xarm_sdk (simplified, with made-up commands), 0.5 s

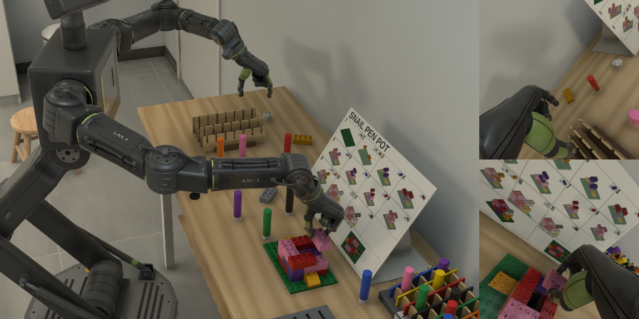R 673 -321 110, -11 -5 -99, 93 36 -12, 15, tips 15 26 124, 15 68 125, 6 45 63, -10 43 56, -22 42 51. L 501 280 182, -1 0 -100, -100 1 1, 50, tips 15 -3 125, 15 -92 125, 7 -44 74, -10 -41 66, -21 -39 60. Base. Camera 511 -1603 1143, -3 84 -54, 100 4 2
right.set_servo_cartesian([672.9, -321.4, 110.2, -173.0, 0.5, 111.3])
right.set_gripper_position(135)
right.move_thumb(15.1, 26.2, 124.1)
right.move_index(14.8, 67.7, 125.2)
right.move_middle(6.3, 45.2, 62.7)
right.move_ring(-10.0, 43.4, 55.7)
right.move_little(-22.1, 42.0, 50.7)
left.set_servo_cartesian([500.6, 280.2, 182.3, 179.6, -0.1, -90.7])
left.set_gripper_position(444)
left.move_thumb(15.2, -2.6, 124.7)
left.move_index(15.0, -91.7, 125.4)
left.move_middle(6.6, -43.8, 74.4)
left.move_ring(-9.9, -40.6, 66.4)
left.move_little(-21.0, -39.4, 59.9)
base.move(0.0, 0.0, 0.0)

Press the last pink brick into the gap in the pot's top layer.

right.set_servo_cartesian([673.6, -323.1, 97.4, -173.2, 0.9, 111.1])
right.set_gripper_position(4)
right.move_thumb(16.0, 37.7, 121.2)
right.move_index(16.5, 55.8, 122.3)
right.move_middle(6.3, 44.6, 62.7)
right.move_ring(-10.2, 43.6, 55.6)
right.move_little(-21.7, 42.0, 50.6)
left.set_servo_cartesian([500.2, 280.0, 182.6, 179.7, -0.2, -90.7])
left.move_thumb(15.1, -2.7, 124.7)
left.move_index(14.9, -92.6, 125.3)
left.move_middle(6.6, -43.8, 74.5)
left.move_little(-21.7, -39.5, 59.4)
base.move(0.1, 0.0, 0.0)
